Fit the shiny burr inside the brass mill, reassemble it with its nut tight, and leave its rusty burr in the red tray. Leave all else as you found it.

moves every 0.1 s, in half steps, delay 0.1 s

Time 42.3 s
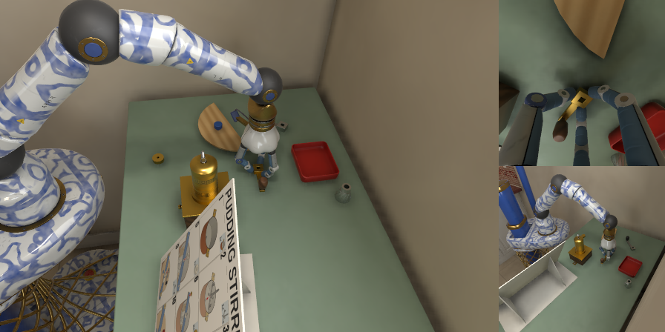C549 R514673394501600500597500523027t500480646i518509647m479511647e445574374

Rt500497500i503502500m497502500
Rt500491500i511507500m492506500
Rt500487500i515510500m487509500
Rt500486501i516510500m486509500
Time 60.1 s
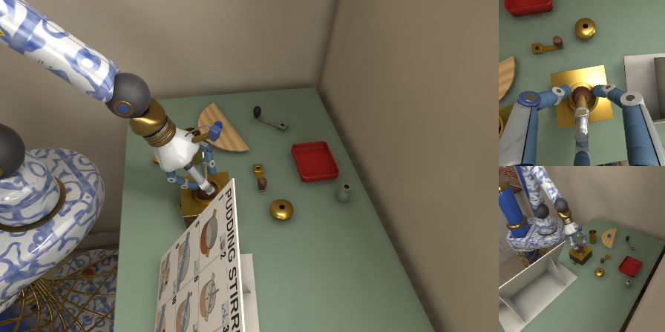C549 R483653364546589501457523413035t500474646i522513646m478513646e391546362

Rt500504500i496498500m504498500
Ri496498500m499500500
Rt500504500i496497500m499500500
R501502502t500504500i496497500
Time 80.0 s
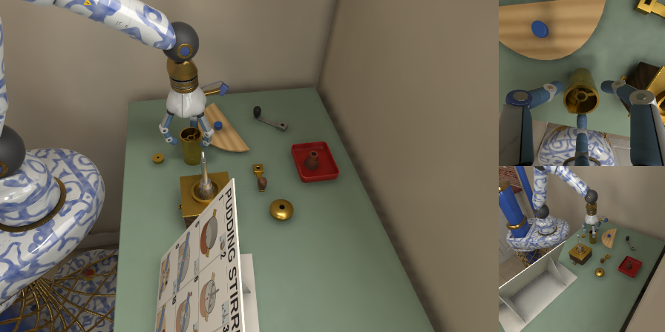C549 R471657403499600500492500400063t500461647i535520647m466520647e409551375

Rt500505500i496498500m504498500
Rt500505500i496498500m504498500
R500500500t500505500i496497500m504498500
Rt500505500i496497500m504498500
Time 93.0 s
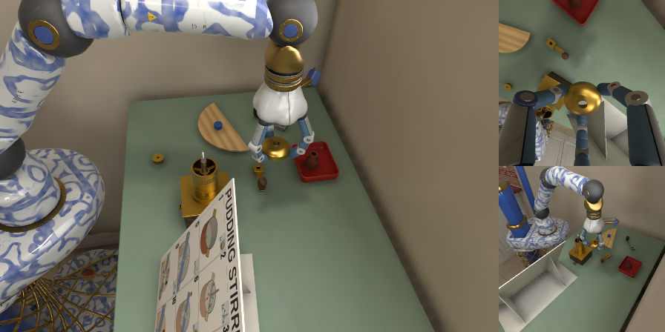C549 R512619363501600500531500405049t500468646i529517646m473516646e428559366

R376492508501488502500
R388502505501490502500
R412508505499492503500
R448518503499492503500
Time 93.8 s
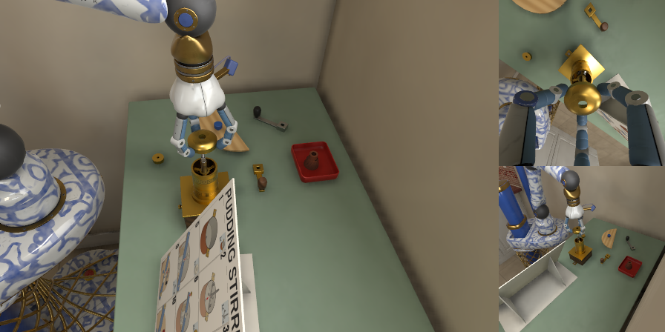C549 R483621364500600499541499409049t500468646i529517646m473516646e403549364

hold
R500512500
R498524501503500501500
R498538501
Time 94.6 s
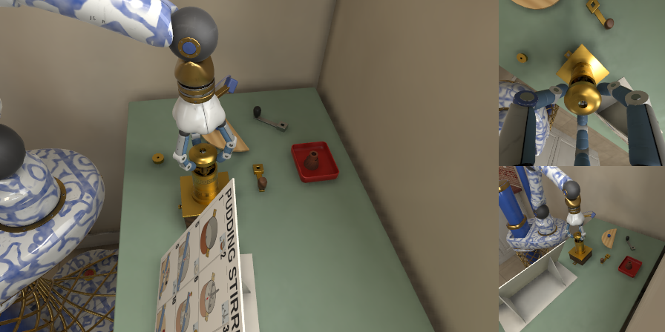C549 R483632364500600501541501409049t500468646i530517646m473517646e406549365

R500524500
R500520500
R500516500i483491494m516492494
R498510501
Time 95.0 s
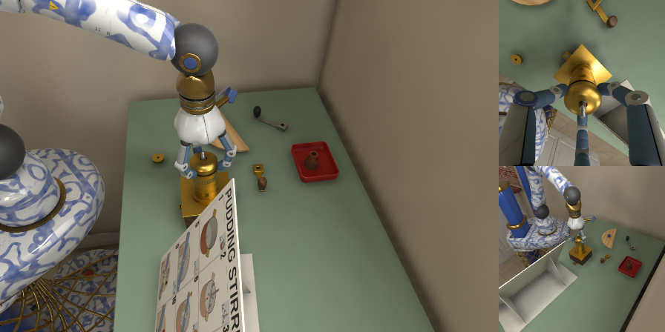C549 R483637364499600501541501409049t500468646i530517646m473517646e407550365

hold
hold
hold
R500498500t500510497i487493496m512493496
Rt500503499i495497499m504498499
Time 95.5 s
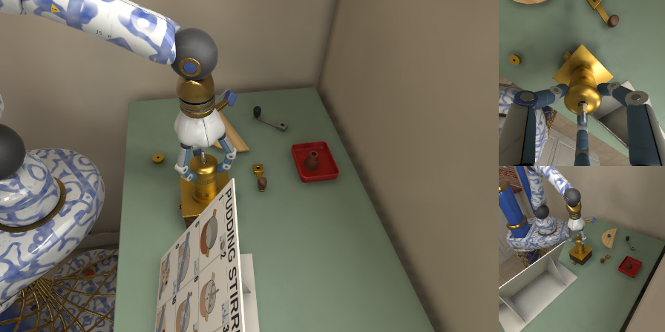C549 R483638364500600501541501409049t500468646i529518646m473516646e407550365

Rt500499500i501500500m499500500
R500498500t500499500i501500500m499501500
Rt500498500i502501500m499501500
Rt500498500i502501500m499501500
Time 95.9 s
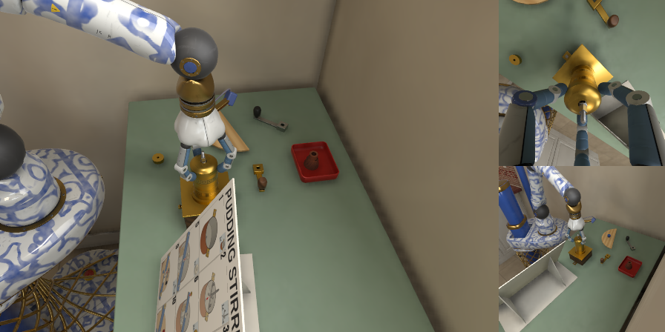C549 R483638364500600501541501409055t500465647i532519647m471518646e407550365

Rt500494500i505503500m495503500
Rt500491500i507504500m492504500
Ri505502500
R500494500
R500482500
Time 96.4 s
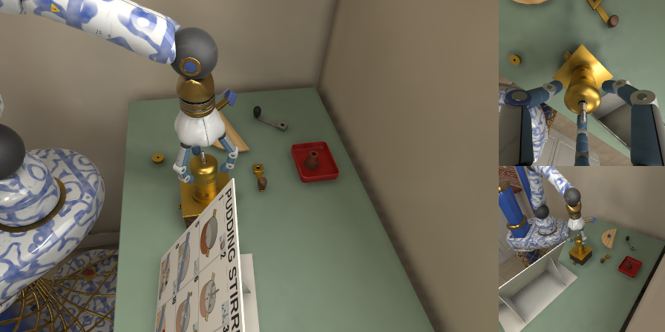C549 R483637364500600501541501409070t500457647i537521647m464521646e407550365

R500462500
R500436500
R499416498499496498500
R499412498502486493500
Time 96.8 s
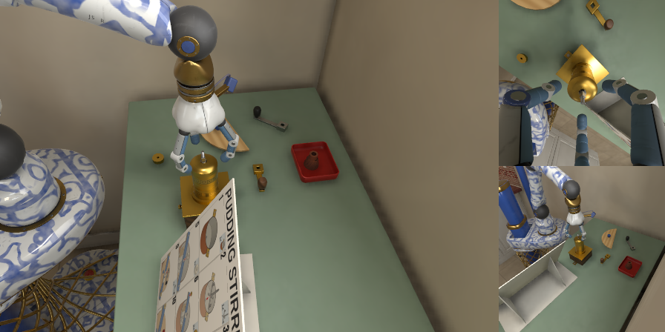C549 R483623364501600501543500410070t500457647i538521647m463522646e403549364

R504424505501474487500t500504500i496498500m503498500
R518446519501462480500t500505500m504497500
R536470537501452476500t500505500i495498500
R555492554499446470500t500505500i495498500m504498500
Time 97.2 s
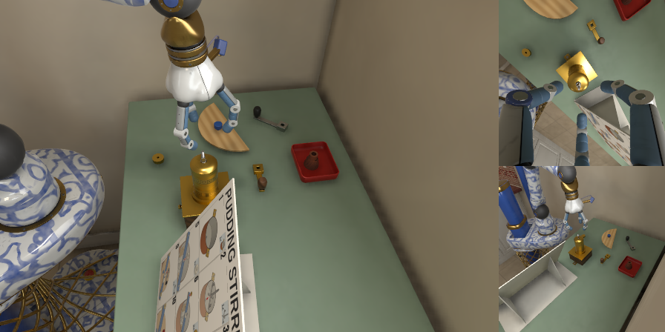C549 R487613368514599504564494423063t500461647i534520647m466520646e398547364

R568506564496444467500t500502500i499499500m501499500
R573514572491442467500t500504499i494497499m506497499
R573524572488440468500t500502500i498499500m502499500
R571540571483438474500t500505499i494497499m505497499
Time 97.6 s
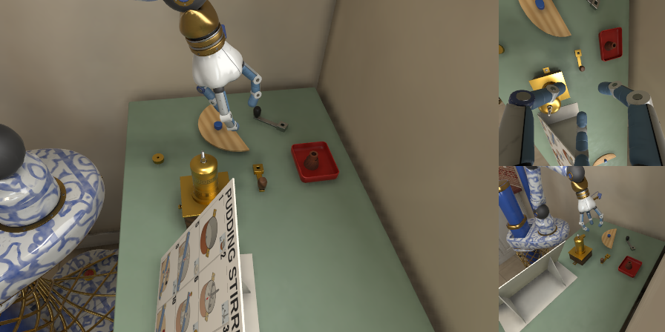C549 R504616384535593508588471462053t500465646i530517646m470517646e402548366

R565560563481440484500t500499500i500500501m499500500
R551586549480446499500t500500501i501500500m500500501e576526513
R537606533480452514500t500499501
R522616517481460529500
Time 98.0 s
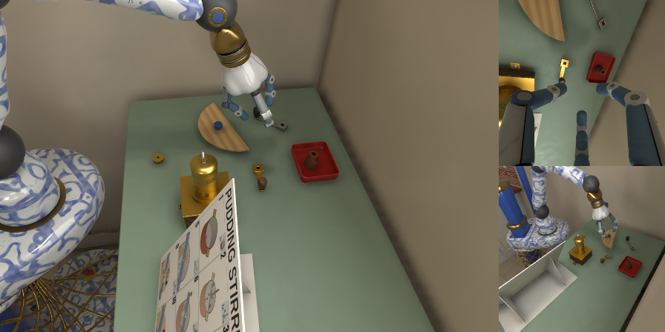C549 R514635394528596507596472503053t500465647i530517646m470517647e418554370

R509612507483470534500
R503604501488476535500
R503588501490480530500
R500562500494486522500
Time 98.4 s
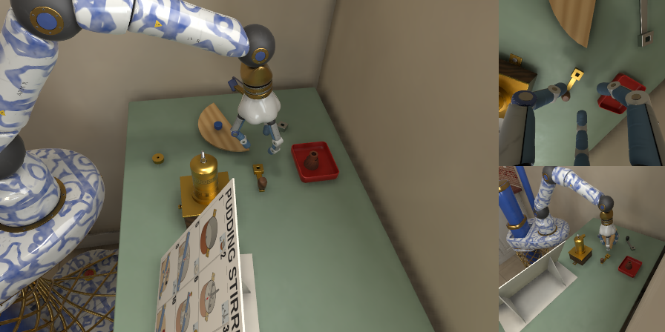C549 R514656394504600501598496521053t500466647i530517646m470517647e437566373

R500536500496492512500
R500512500500496504500
hold
hold
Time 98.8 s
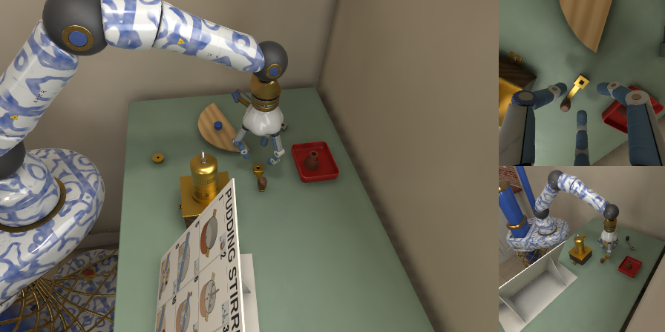C549 R514658394500600500597500524053t500466647i530517646m470517647e441570374

hold
hold
R500516500500502500500
R497536499
R497556499500502500500
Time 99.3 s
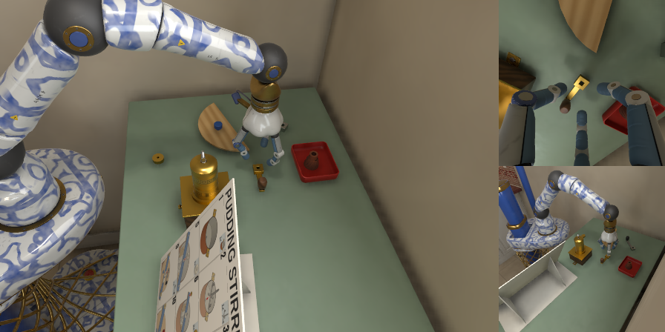C549 R514662394500600500597500523053t500466647i530517646m470517647e441571374

R500564500499502498500t500503500i498499500m503498500
R500554500t500506500i496498500m505497500
R500536500500502500500m505497500
R499516498t500506500i496498501m505497500
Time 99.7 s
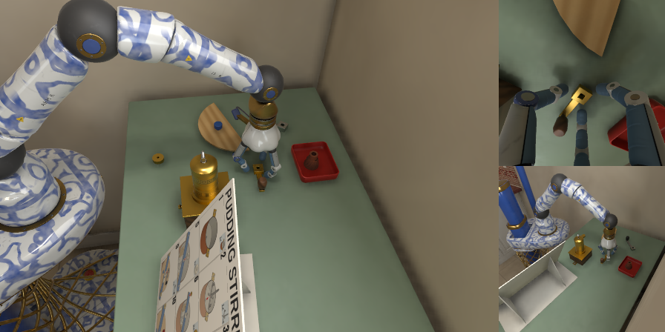C549 R514673394500600500598500521044t500471647i527516646m474515647e444574375

Rt500506500i496498501m505497500
Rt500506500i496497500m505497500
Rt500506500i495497500m505497500
Rt500506500i495497500m505497500
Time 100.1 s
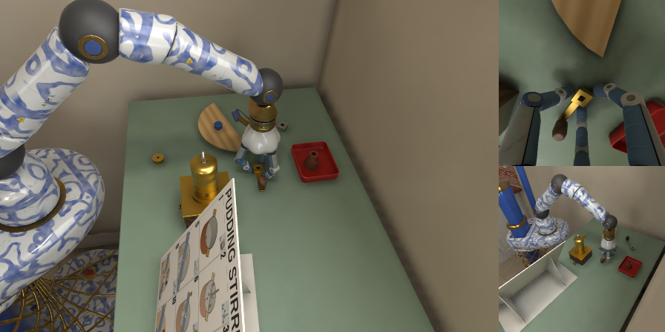C549 R514673394500600500598500521034t500477647i524514647m479512647e445574375

Rt500505500i495497500m505497500
R500504500t500506500i495497500m505497500
Rt500501499i499499499m502499499
Rt500506497i492496496m508495496
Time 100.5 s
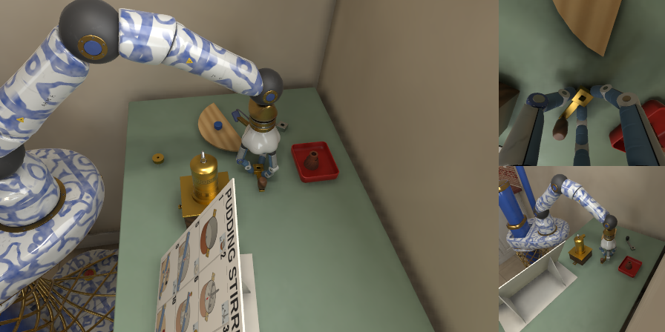C549 R514673394500600500598500521028t500481647i521512647m481511647e444574375

Rt500511494i486492493m515491492
Rt500515493i481490491m519489490
Ri482490491
hold
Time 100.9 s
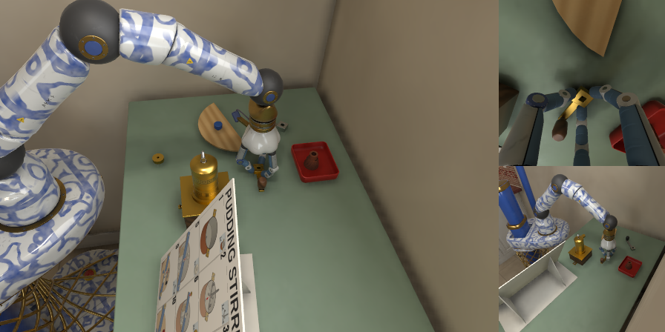C549 R514673394500600500598500521024t500482646i519511646m482510646e445574375

hold
R498488501
R498470501
R500444500
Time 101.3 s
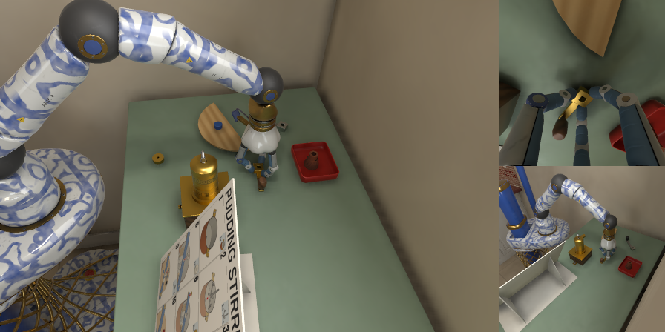C549 R514669394500600500598500521024t500482646i519511646m482510646e444573375

R500422500500498500500
R500398500
R500378500
R499370496500498500500
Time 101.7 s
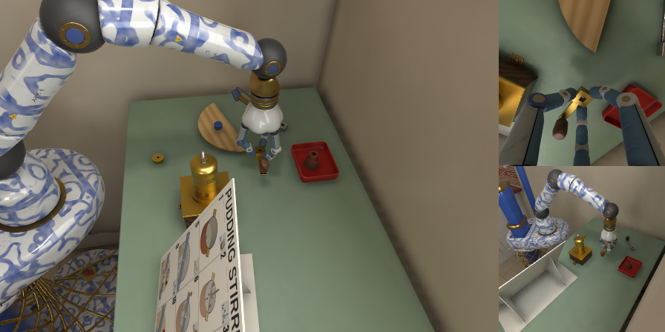C549 R514650394501600500598499522024t500482646i519511646m482510646e438568374

R493372492
R477378481499498503500
R462388463499498503500
R441416442500496500500
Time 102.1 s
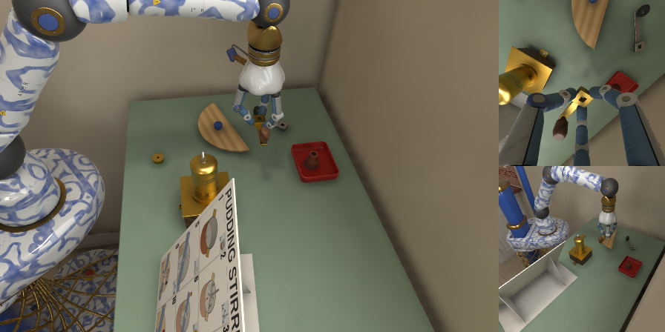C549 R510625390500600500597500524024t500482646i519511646m482510646e431562371

R421444424
R411472415
R411492415499498503500
R421504424
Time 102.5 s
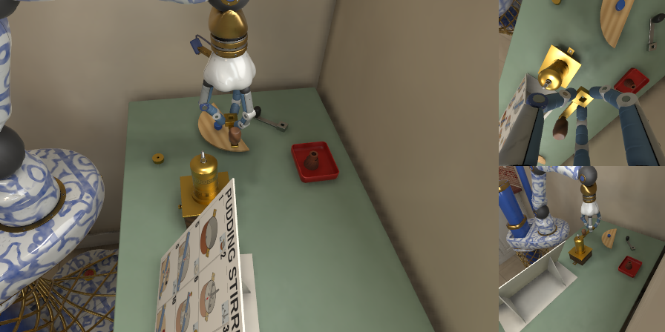C549 R492617373501600501597499526024t500482646i519511646m482510646e411551365

R437510439499498503500
R462516463
R485522484
hold
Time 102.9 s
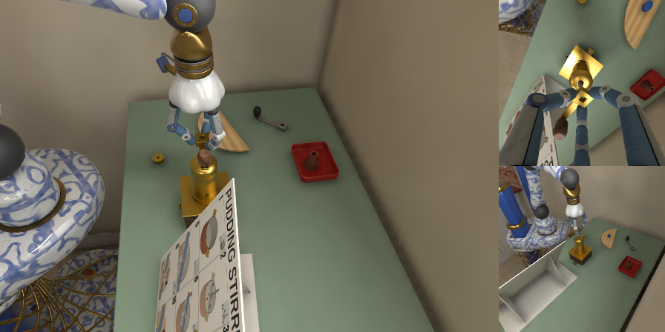C549 R483620364500600501596499527024t500482646i519511646m482510646e403548363

R500506500
hold
R500500500
R500500500
R499504498496498495500
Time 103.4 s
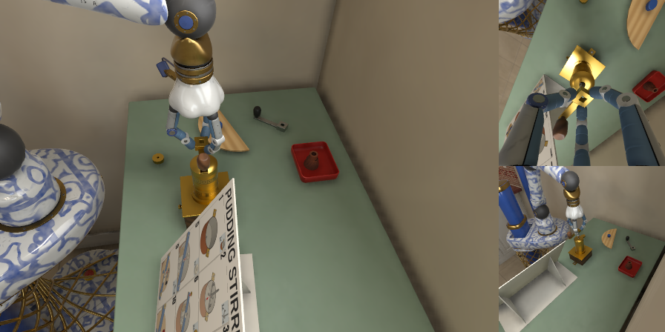C549 R483621364500600500596500527024t500482646i519511646m482510646e403548363

R499510498494498491500
R498516501i483492491m519489489
R500522500
R500524500
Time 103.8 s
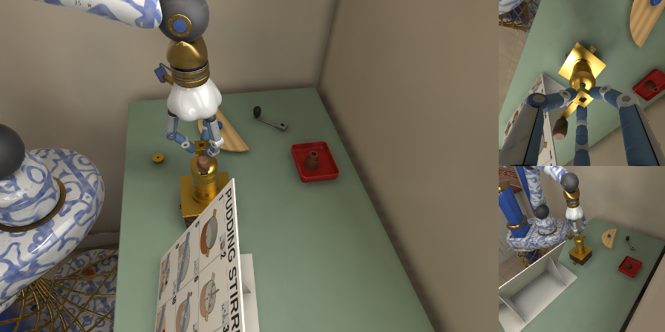C549 R483625364504600498596497528024t500482646i518511646m482510646e401548363

R500522500
R500518500
R500514500
R500506500
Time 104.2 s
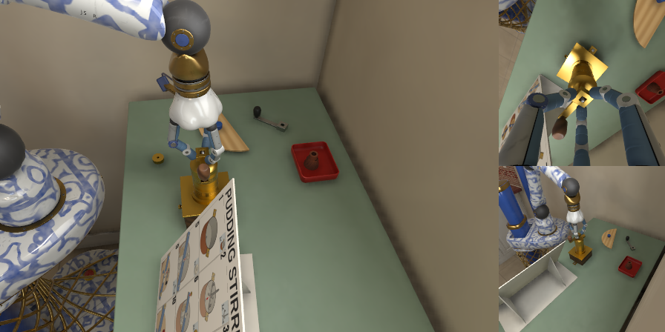C549 R483629364504600498596497527024t500482646i518511646m481510646e402548363

Ri485491492
hold
hold
R500506500
